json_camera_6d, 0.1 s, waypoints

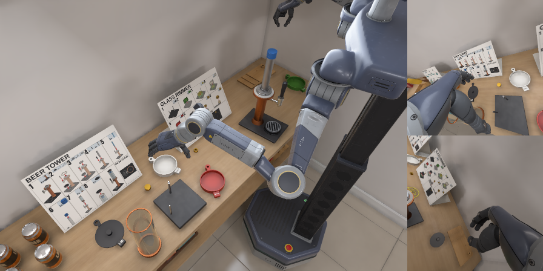R 419 -595 1481, 0 65 76, -99 -13 11, 20, tips 15 29 124, 24 65 125, 6 65 125, -10 40 66, -21 39 59. L -119 62 1011, 0 65 76, 97 18 -15, 96, tips 15 18 120, 21 -111 122, 4 -111 123, -13 -112 119, -28 -109 99. Base. Camera 1196, 0 -65 -76
{"right": {"position": [0.419, -0.595, 1.481], "rotation": [-0.170, 0.746, -0.644, -0.985, -0.126, 0.114], "gripper": 0.020, "thumb": [0.015, 0.029, 0.124], "index": [0.024, 0.065, 0.125], "middle": [0.006, 0.065, 0.125], "ring": [-0.010, 0.040, 0.066], "little": [-0.021, 0.039, 0.059]}, "left": {"position": [-0.119, 0.062, 1.011], "rotation": [0.232, -0.743, 0.628, 0.973, 0.177, -0.151], "gripper": 0.096, "thumb": [0.015, 0.018, 0.120], "index": [0.021, -0.111, 0.122], "middle": [0.004, -0.111, 0.123], "ring": [-0.013, -0.112, 0.119], "little": [-0.028, -0.109, 0.099]}, "base": [0.000, 0.000, 0.000]}

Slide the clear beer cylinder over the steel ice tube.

{"right": {"position": [0.419, -0.595, 1.481], "rotation": [-0.155, 0.746, -0.648, -0.988, -0.116, 0.103], "gripper": 0.021, "thumb": [0.015, 0.029, 0.124], "index": [0.024, 0.066, 0.125], "middle": [0.006, 0.066, 0.126], "ring": [-0.010, 0.040, 0.066], "little": [-0.021, 0.039, 0.059]}, "left": {"position": [-0.153, 0.125, 0.987], "rotation": [0.042, -0.758, 0.651, 0.999, 0.032, -0.027], "gripper": 0.096, "thumb": [0.015, 0.018, 0.120], "index": [0.021, -0.111, 0.121], "middle": [0.004, -0.111, 0.122], "ring": [-0.013, -0.112, 0.119], "little": [-0.028, -0.109, 0.099]}, "base": [0.000, 0.000, 0.001]}
